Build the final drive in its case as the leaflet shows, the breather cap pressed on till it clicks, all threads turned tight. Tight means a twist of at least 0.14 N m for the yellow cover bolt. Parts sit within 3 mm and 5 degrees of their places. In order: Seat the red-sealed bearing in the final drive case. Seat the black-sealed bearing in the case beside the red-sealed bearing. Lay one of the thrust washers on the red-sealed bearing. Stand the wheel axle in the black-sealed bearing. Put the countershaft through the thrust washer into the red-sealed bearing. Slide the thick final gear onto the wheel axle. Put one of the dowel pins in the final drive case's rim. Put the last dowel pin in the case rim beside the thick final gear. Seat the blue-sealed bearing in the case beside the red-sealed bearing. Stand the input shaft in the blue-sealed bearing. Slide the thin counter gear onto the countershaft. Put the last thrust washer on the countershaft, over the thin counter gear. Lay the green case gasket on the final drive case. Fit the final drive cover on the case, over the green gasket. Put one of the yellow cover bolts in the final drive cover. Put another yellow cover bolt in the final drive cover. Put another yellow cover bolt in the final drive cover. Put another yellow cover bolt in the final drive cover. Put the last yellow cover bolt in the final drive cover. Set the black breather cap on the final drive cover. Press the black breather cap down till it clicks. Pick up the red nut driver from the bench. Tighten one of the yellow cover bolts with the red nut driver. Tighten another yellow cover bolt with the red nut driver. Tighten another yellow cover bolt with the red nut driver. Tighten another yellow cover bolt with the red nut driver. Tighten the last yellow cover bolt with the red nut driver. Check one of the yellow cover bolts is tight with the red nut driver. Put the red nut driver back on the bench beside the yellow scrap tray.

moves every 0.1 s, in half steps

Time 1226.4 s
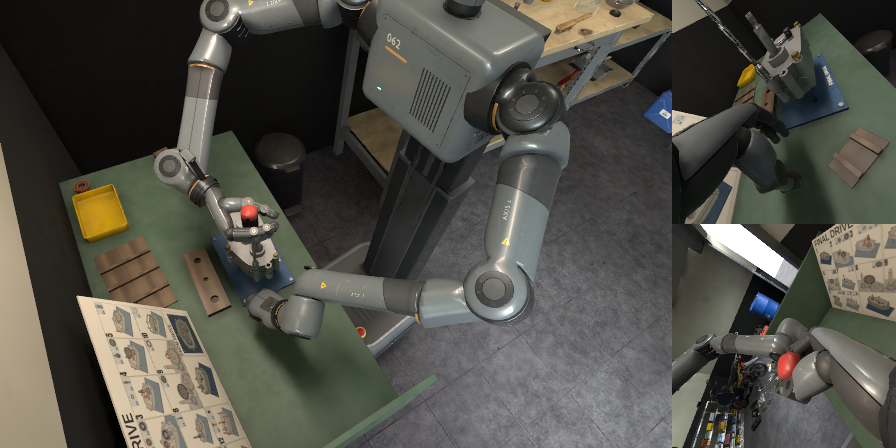C555 R486668363600500497497538407003t516534624i524555625m506552625r487556622e455625465 L488734341500600500579500438058t516491624i527416625m506416625r487460567e578636314

R499500486500566500500t500505500i500495500e511504593
R499500484500576498500t501506500e525522598
R497502486500576498500t501508499e541550595
R497504490502568498500t501508498i500497499m500499499e560580583
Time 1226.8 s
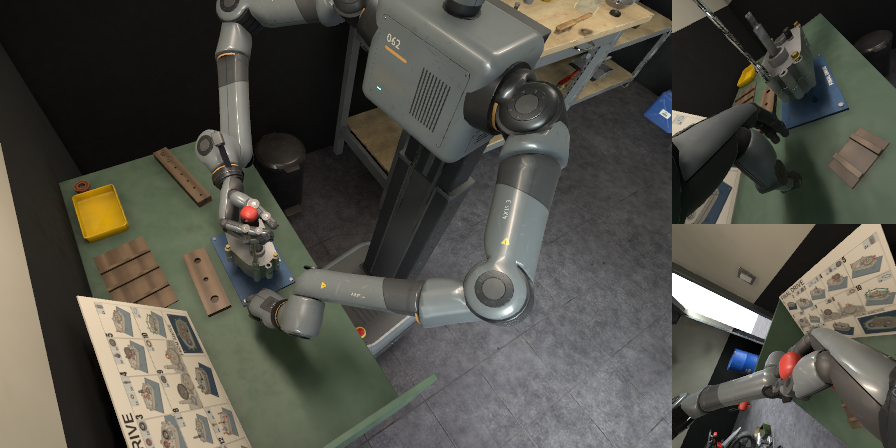C555 R485668358588501452455535418002t516533625i524552625m506551625r487555622e459631485 L488734341500600500579500438058t516491624i527416625m506416625r487460567e578636314

R501504490502562496500t502514496i500495498m500498499r500496498
R499504490502562494500t502518494i499493497m500495498
R493506491503568492500t502518494i499494498m500495498
R488506493501572492500r500497499e693652492
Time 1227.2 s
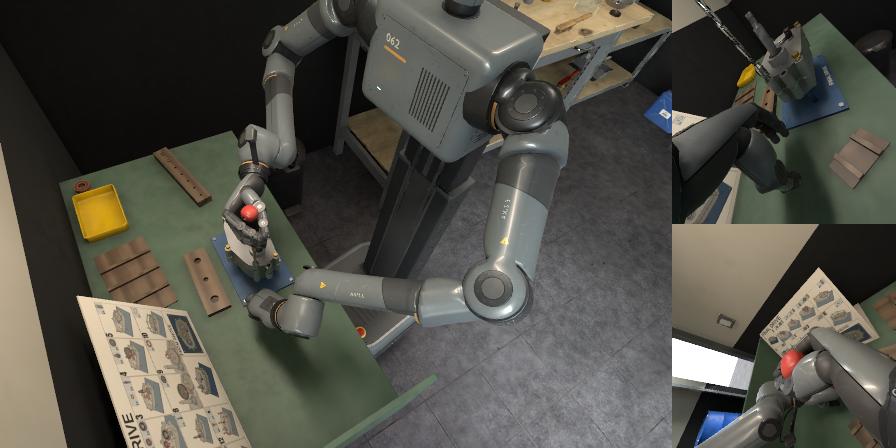C555 R481669354552503415419534452000t518542622i524552625m506546623r487556622e483658495 L488734341500600500579500438058t516491624i527416625m506416625r487460567e578636314

R488504495499570490500r500497499e705624461
R494498494497566488500m500503500r500496498e697590441
R498498496497556488500r500496498e667554434
R500496496495544488500t499503499i499488495
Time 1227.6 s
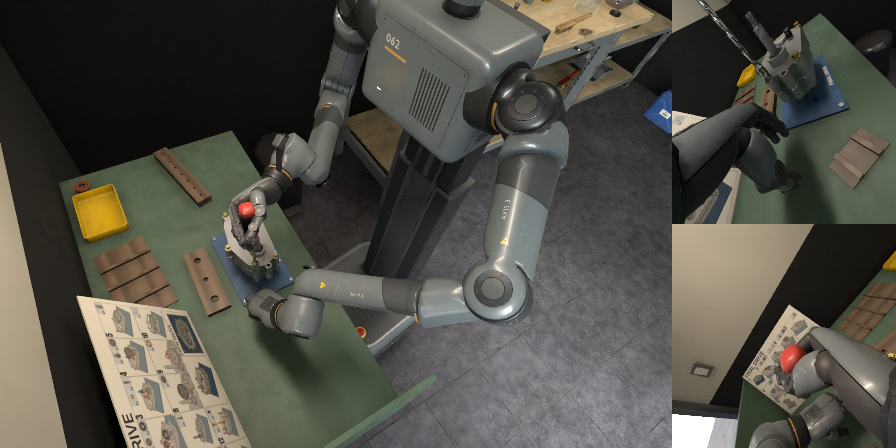C555 R477669353513503401406533489000t519548620i524556627m506543622r486558621e521677486 L488734341500600500579500438058t516491624i527416625m506416625r487460567e578636314

R502496496495524490500t499496501i500494497m500510502r500500499
R506498494494506494500t498485503i501506499m500520503r499506500
R508498497496494498500t498478504i501513500m500523503r499509500e490498505
R508500499498484502500t498481503i501512499r499508500e456494523
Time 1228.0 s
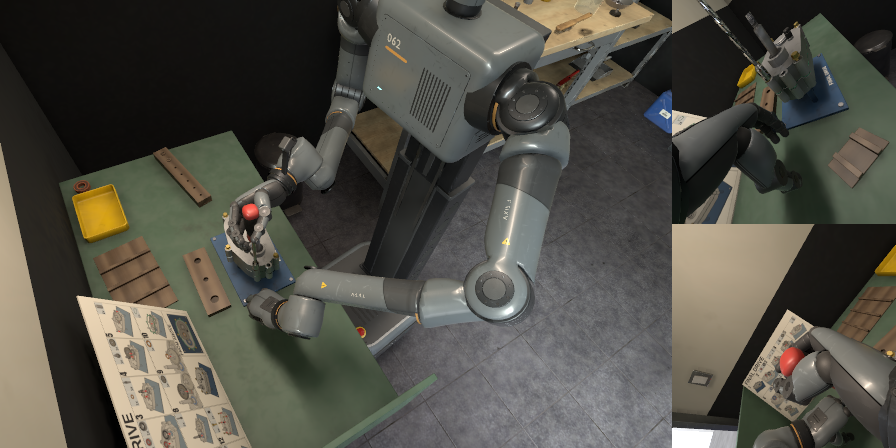C555 R478669353511502401405531490015t517532623i525564626m506563624r486566621e529678483 L488734341500600500579500438058t516491624i527416625m506416625r487460567e578636314

R508500501496470504500i501508499m500509500e413484542
R510500503496454506500
R512500507498440506500
R513500509500428504500
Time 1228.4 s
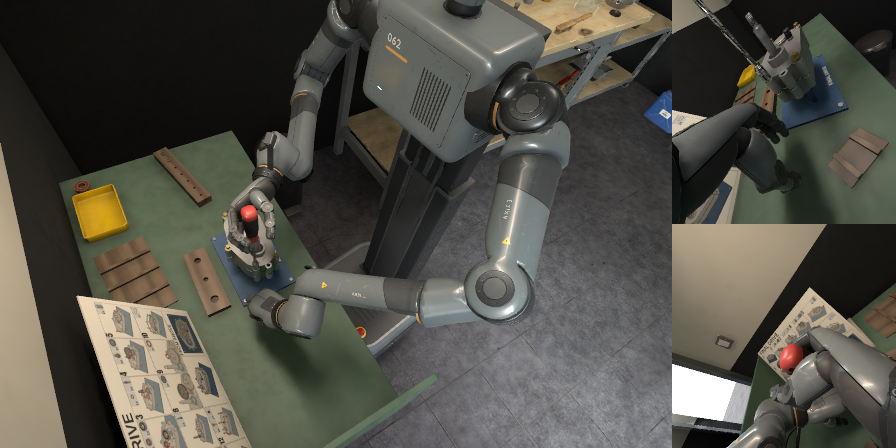C555 R482669354547500412415526455028t517525624i526569624m506569624r485569621e503671493 L488734341500600500579500438058t516491624i527416625m506416625r487460567e578636314

R513500511500418502500
R509500515500414500500e320348472
R503500518502412500500e360362435
R502500520506412500500e401392408
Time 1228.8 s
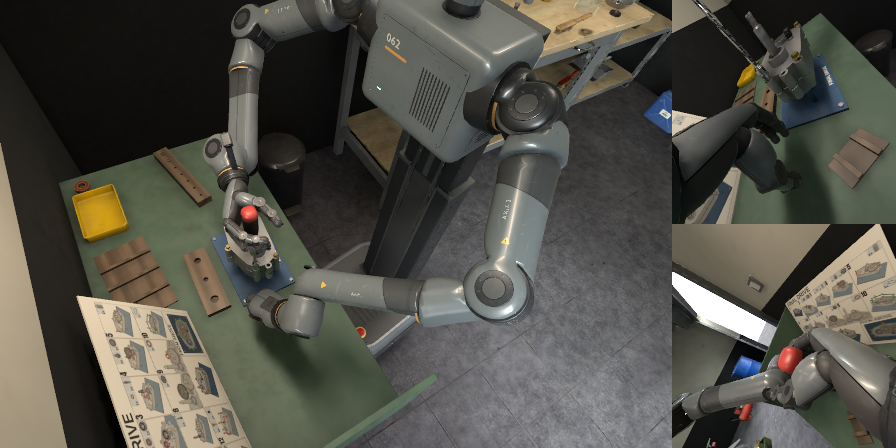C555 R486669358590499457458526413028t517525624i526569624m506569624r485569621e466642488 L488734341500600500579500438058t516491624i527416625m506416625r487460567e578636314

R500498522508416501500
R500498522510420501500
R499498518512432501500
R499498512510446503500
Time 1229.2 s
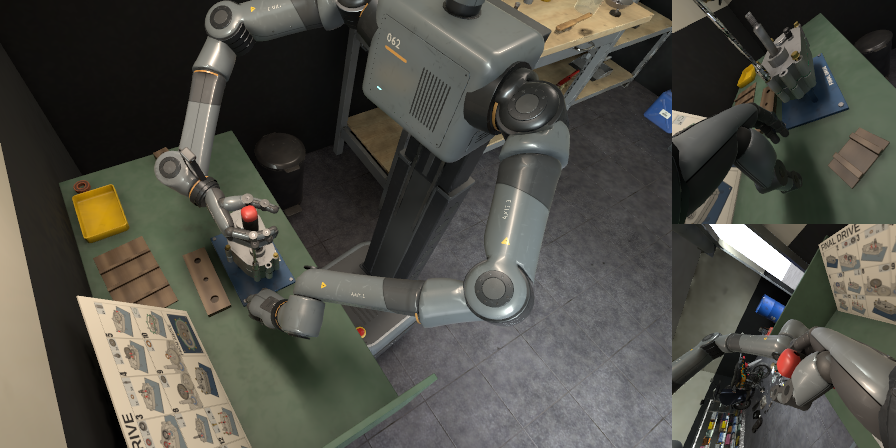C555 R486668364600500508508533406028t517525624i526569624m506569624r485569621e456631466 L488734341500600500579500438058t516491624i527416625m506416625r487460567e578636314

R502500506506468502500
hold
hold
R500500504
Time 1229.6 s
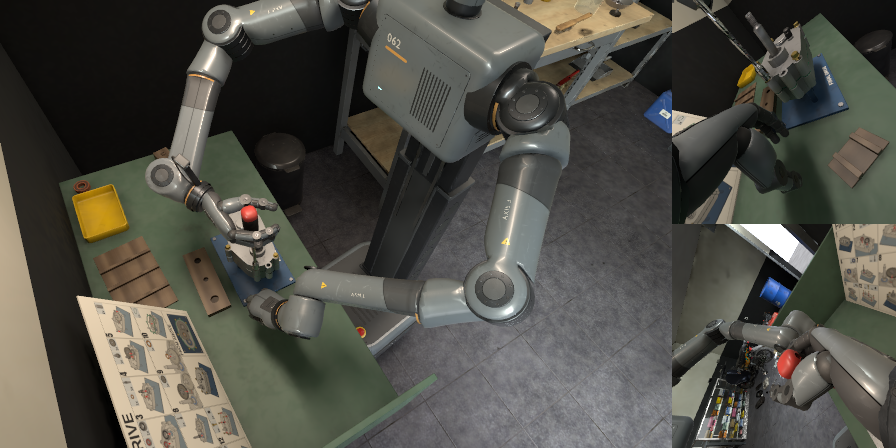C555 R486668365598500517516534408028t517525624i526569624m506569624r485569621e456629459 L488734341500600500579500438058t516491624i527416625m506416625r487460567e578636314

R500500502500498500500
hold
Rt500506500i500496500m500496500r500495500
R502500500500502500500
